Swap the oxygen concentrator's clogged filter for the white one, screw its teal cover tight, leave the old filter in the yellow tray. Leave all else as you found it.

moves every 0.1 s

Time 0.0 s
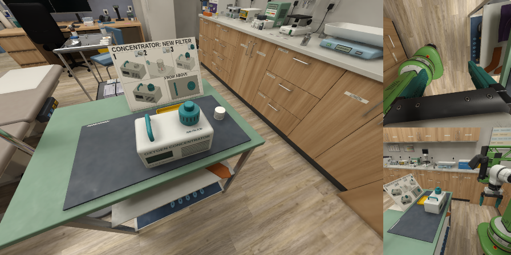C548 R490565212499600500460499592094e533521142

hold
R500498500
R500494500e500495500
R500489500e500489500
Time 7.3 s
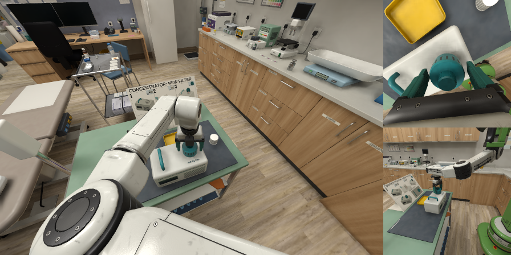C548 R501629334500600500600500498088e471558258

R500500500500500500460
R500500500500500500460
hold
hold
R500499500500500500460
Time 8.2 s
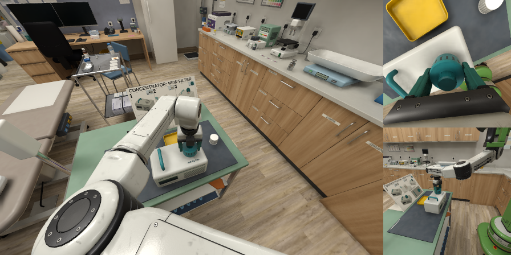C548 R501629334500600500599500512069e471558258

R500499500500447500500
R500499500500441500500
R500499500500440500500e503511497
R500499500500440501500
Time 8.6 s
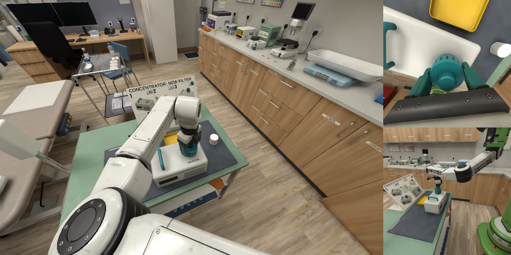C548 R501629334500600500557500582069e472563257

R500499500500440501500
R500499500500440501500
R500499500500441501500e504513498
R500499500500441501500
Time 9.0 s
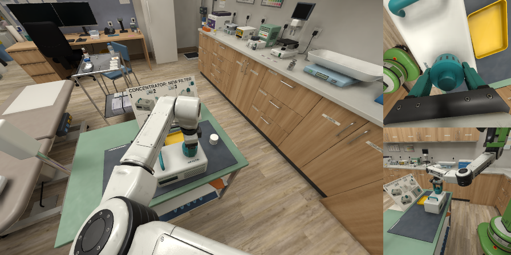C548 R501629334500600500474500596069e474569255

R500499500500441501500
R500499500500440501500e507515499
R500499500500440500500
R500499500500441500500
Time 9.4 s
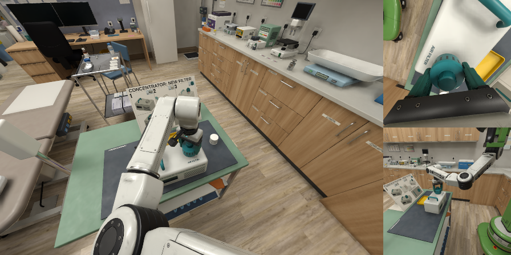C548 R501629334500600500409500542069e477576254

R500499500500441501500e509516500
R500499500500440501500
R500499500500440500500
R500499500500441500500e512517501
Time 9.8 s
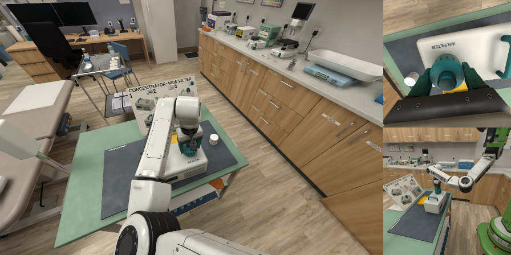C548 R501629334500600500409500457069e482584254

R500499500500441500500
R500499500500441500500
R500499500499440500500e514518503
R500499500499440500500
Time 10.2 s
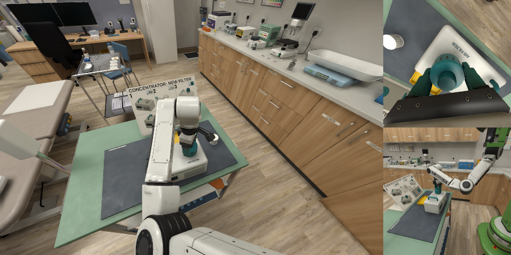C548 R501629334500600500474500403069e488592254

R500499500499441500500
R500499500499441500500e517516504
R500499499499440500500e512510503
R500499499499440500500e505504502
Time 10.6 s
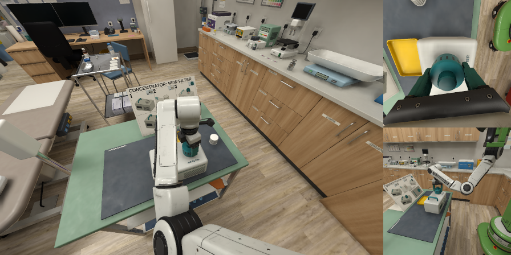C548 R501629334500600500557500418069e494598256

R500499499499454500500e501501501
R500500499500477500500
hold
hold
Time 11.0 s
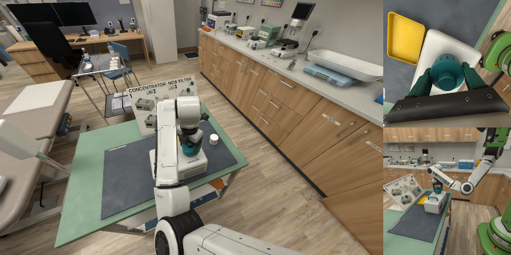C548 R501629334500600500580500440069e495599256

R501500500499500500511
hold
hold
hold
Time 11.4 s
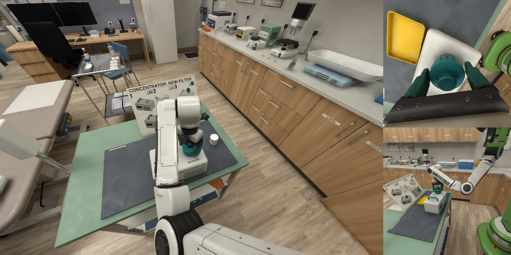C548 R501629334500600500580500440080e495599256

R500499500500505500500e494495498
R500499500500524500500e477477495
R500499500500544500500e460456493
R499499499500555499500e460450495
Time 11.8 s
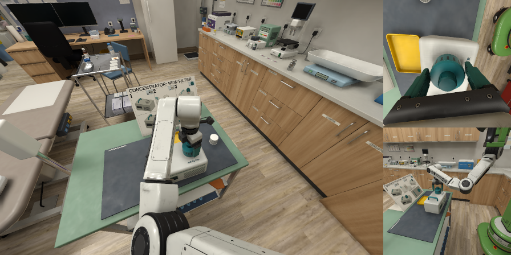C548 R501629334499600500548500412080e486590255

R499500499500557499500e473462498
R500500499500557499500
R501500499500557499500e489480501
R500499500500557500500
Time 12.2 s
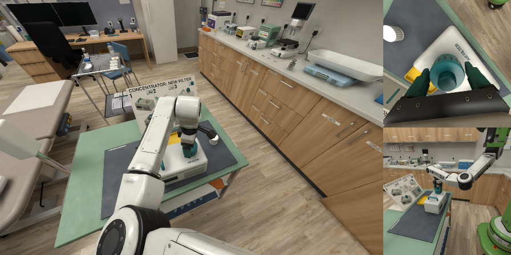C548 R501629334500600500467500406080e478577254

R500499500500557500500
R501499500499557500500
R500499500500557500500e493483503
R500500500500557499500
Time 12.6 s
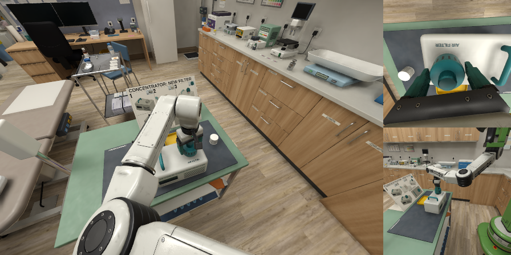C548 R501628334500600500408500461080e475570255

R500499500500557499500
R500499500500557500500
R500500500500557500500
R500499500500557500500
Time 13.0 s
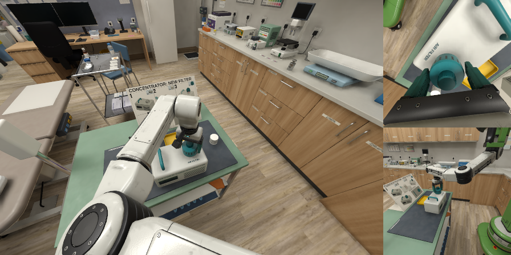C548 R501628334500600500405500533080e473565256

R500499500500557500500
R500499500500557500500
R500500499500557500500e497486504
R500500500500557500500
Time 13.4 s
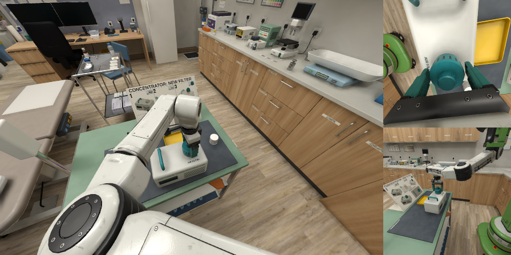C548 R501628334500600500461500592080e471560257

R500499500500554500500
R500499500500534500500
R500500499500513500500
hold
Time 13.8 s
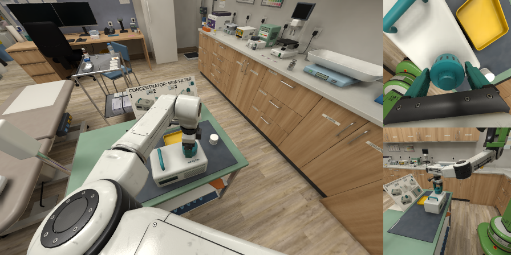C548 R501628334500600500512500599080e471558258

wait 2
R500499500500499500460
R500499500500500500460
R501499500500500500460
hold
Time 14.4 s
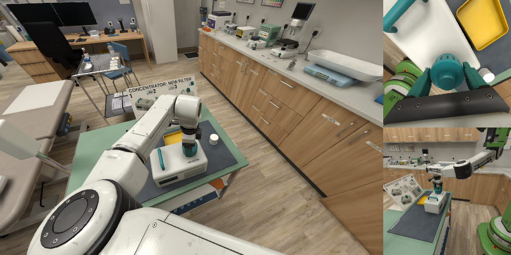C548 R501628334500600500511500599069e471558258

R500500500500500500460
R500500500500500500490
R500500500500487500490
R500500500500465500490e501504499
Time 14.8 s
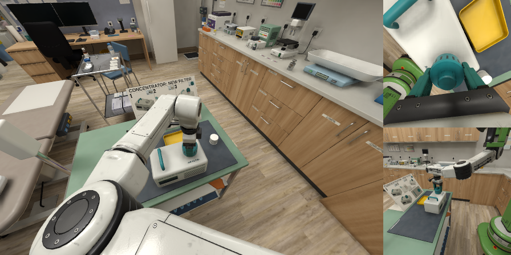C548 R501628334500600500497500600068e471558258

R500500500500449500500
R500500500500444500500
R500500500500443500500e503513497
R500500500500442500500
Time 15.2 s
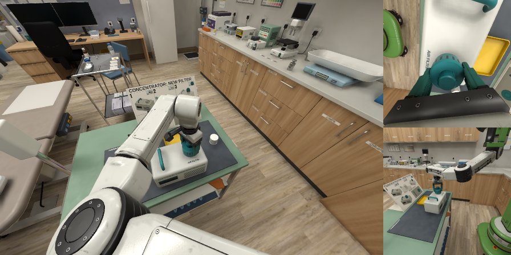C548 R501628334500600500425500567068e472562257

R500500500500442500500e503511498
R500500500500443500500
R500500500500443501500
R500500500500443501500
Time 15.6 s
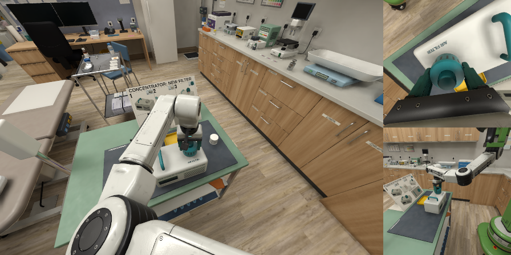C548 R501628334500600500401500489068e474568256

R500500500500442501500e506514498
R500500500500442501500
R500500500500443501500e507515499
R500500500500443501500
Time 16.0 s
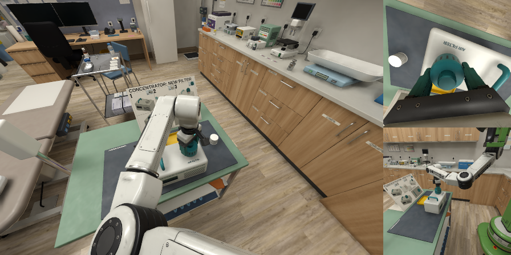C548 R501628334500600500442501419068e477575255

R500500500500443501500e508515500
R500500500499443501500
R500500500499442500500
R500500500499442500500e511517501
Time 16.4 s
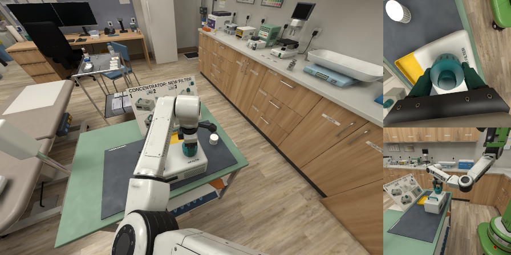C548 R501628334500600501522501402068e481583254

R500500500499443500500
R500500500499443500500e512516502
R500500500499455500500
R500500499499477500500
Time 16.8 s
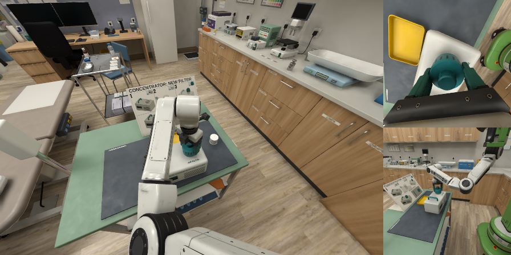C548 R501628334500600501580500440068e486589254

hold
hold
R500500500499500500512
hold
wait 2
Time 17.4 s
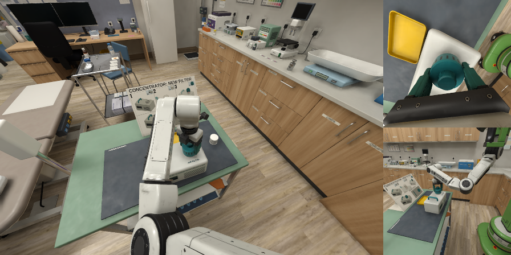C548 R501628334500600501581500442068e486590255

hold
hold
R501499500500504500500e496495500
R501499500500523500500e484479499
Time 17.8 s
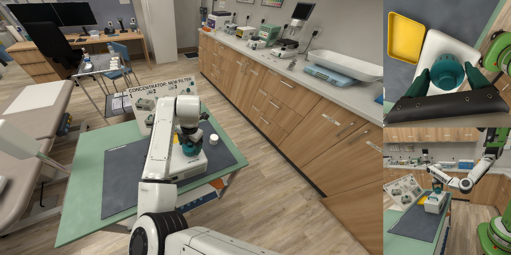C548 R501628334500600500580500440080e485589255

R500500500500544500500e475464499
R499500499500554500500
R500499499500556499500e487477500
R501499500500556499500
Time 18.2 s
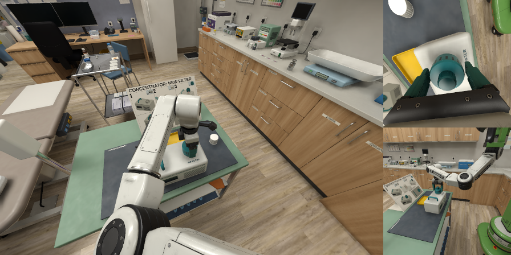C548 R501628334500600500521500402080e478577255

R500500500500556500500e492483501
R500500500500556500500
R500499500500555500500e493483502
R500500500499555500500
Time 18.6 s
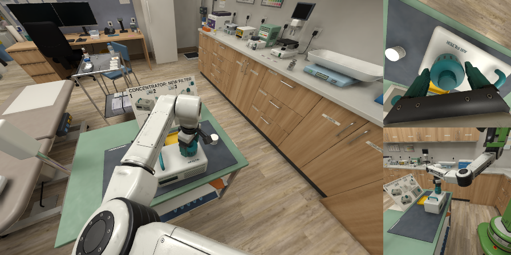C548 R501628334500600500436500423080e474570255

R500500500499556500500
R500499500500556499500
R500499499500556499500
R500499500500556500500
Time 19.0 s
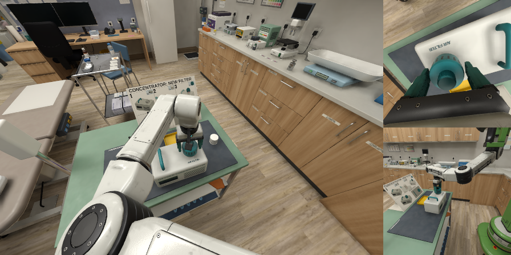C548 R501628334500600500400500495080e473565256

R501500500500556500500
R500500500500556500500
R500500499500556500500e496487501
R500499500500556500500
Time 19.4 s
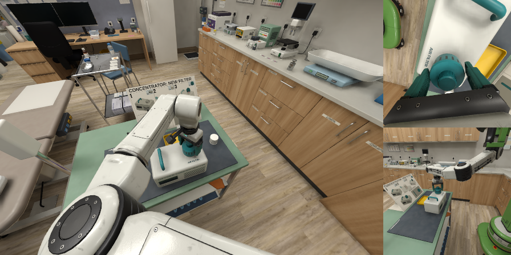C548 R501628334500600500428500570080e471560257

R500499500500556500500
R500500500500556500500e498488504
R500500500500556500500
R500499500500556500500
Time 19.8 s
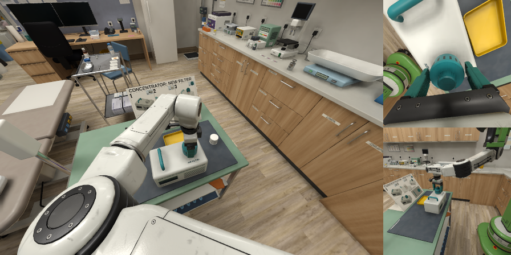C548 R501628334500600500502500600080e470555258

R501499499500552499500
R500500500500533500500e499493502
R499500500500512500500
hold
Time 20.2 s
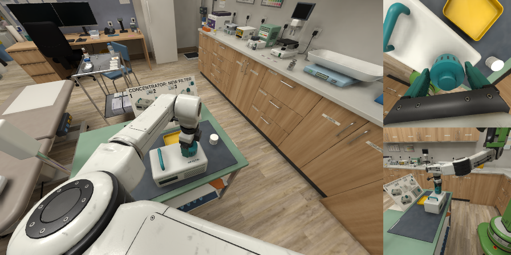C548 R501628334500600500540500591080e470553259

hold
R501499500500500500500
hold
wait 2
R501499500
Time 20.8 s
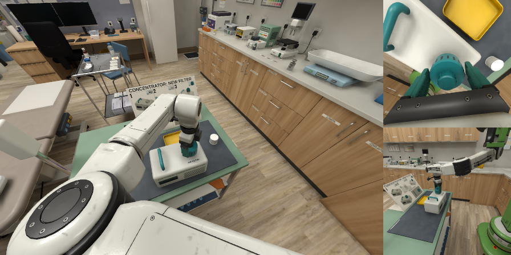C548 R501628334500600500540500591080e470553259

hold
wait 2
R500500500500500500460
R500500500500500500460
R500500500500500500460
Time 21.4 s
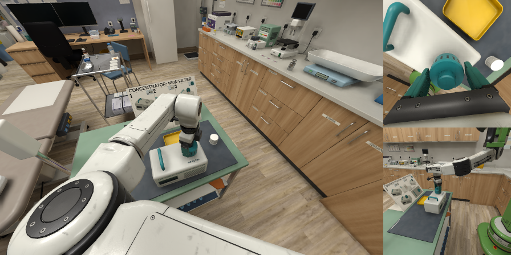C548 R501628334500600500540500592074e470553259

R500500499500500500460
R501499500500500500460
R500499500500500500490
R501499500500488500490
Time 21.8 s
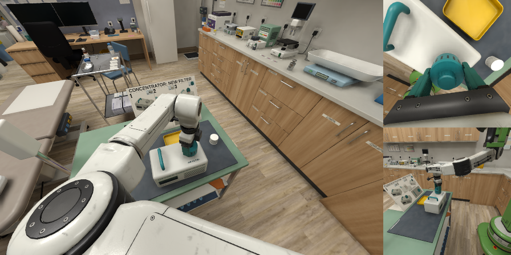C548 R501628334500600500539500592069e470553259

R500499500500466500490
R501499500500450500500e501507498
R500499500500445500500
R500499500500445500500
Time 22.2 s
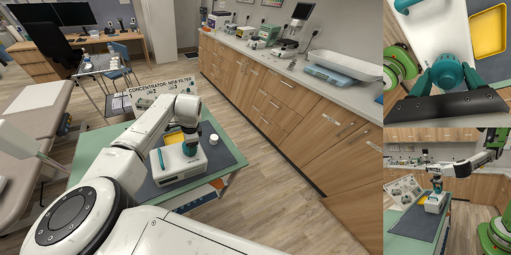C548 R501628334500600500480500598069e471556258

R500499500500444500500e502510498
R501499500500444501500
R501499500500444501500
R501499500500444500500e503510498
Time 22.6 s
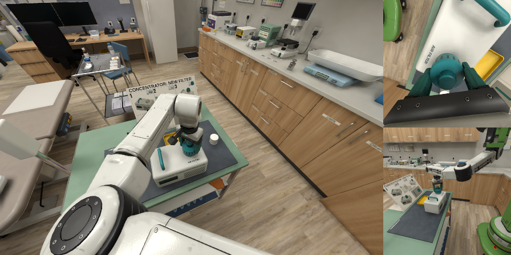C548 R501627334500600500410500543069e472561257

R501499499500445500500
R501499499500445501500
R501499499500444501500e503511498
R501499500500444501500
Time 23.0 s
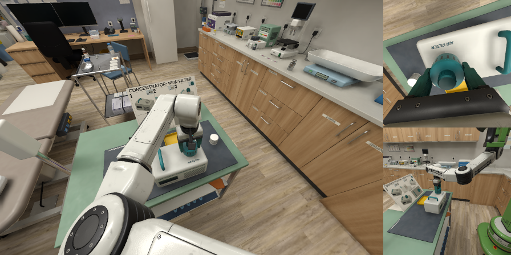C548 R501627334500600500407500464069e473566256

R501499499500444501500
R501499499500445501500e506514499
R501498499500445500500
R501498500499444500500e506514500
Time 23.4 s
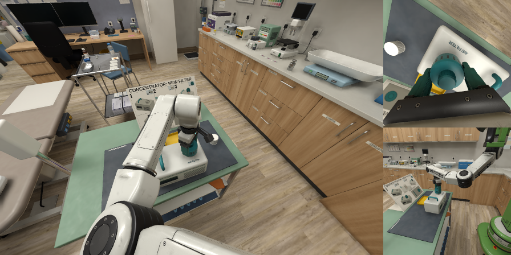C548 R501627334500600500462501408069e475572255

R501498500499444500500
R501498500499445500500
R501498500499445500500e509515501
R501498500499444500500
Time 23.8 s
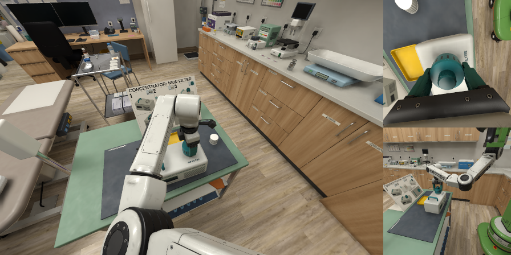C548 R501627334500600500541500409069e479579254

R502498500500444500500e510515501
R502498500500456500500
R501498500500478500500
hold
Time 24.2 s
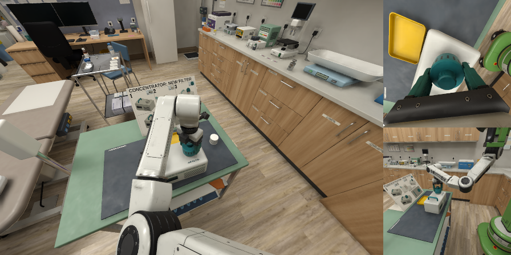C548 R501627334500600500580500440069e482584254

hold
R501498500500501500511
hold
hold
R501499500
